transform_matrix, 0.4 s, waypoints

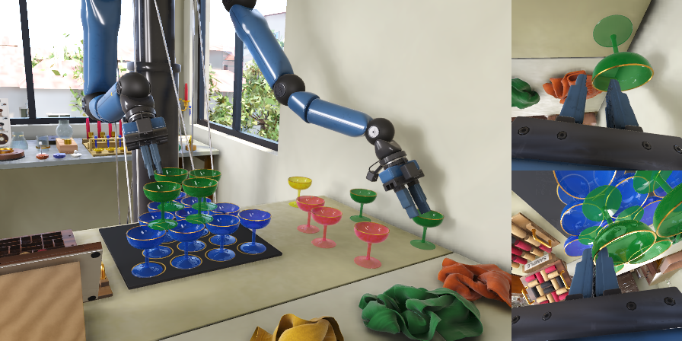R 433 -215 840, 60 0 -80, 26 95 19, 7. L 737 352 751, 59 7 -80, 14 97 19, 28. Base. Camera 1281 -541 1070, -79 56 -24, 57 82 4
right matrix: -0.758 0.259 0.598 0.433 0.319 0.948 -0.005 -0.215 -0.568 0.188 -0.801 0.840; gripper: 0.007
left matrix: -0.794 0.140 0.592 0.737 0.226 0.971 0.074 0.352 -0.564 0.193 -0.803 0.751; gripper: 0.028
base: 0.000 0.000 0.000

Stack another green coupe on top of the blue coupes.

right matrix: -0.759 0.259 0.597 0.434 0.320 0.948 -0.004 -0.215 -0.567 0.187 -0.802 0.830; gripper: 0.028
left matrix: -0.794 0.139 0.591 0.737 0.226 0.971 0.075 0.351 -0.564 0.193 -0.803 0.737; gripper: 0.000
